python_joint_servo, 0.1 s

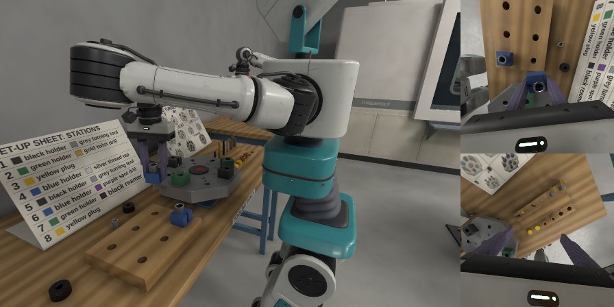R joints 110 72 -90 112 -77 101 -100, 402 -339 268, 6 5 -100, -62 -78 -8, 128. L joints 104 44 -106 106 -82 82 -13, 445 195 154, 0 1 -100, 96 27 0, 46. Torso joints 379. Base. Camera -45 691 472, 40 -85 -35, -90 -43 2
right.servo_j([1.918, 1.254, -1.570, 1.954, -1.347, 1.756, -1.739])
right.gripper.move(0.128)
left.servo_j([1.812, 0.763, -1.846, 1.855, -1.439, 1.428, -0.234])
left.gripper.move(0.046)
torso.move(0.379)
base.move(0.000, 0.000, 0.000)

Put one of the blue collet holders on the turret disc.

right.servo_j([1.918, 1.257, -1.570, 1.956, -1.347, 1.756, -1.740])
left.servo_j([1.807, 0.608, -1.818, 1.731, -1.401, 1.441, -0.022])
left.gripper.move(0.036)
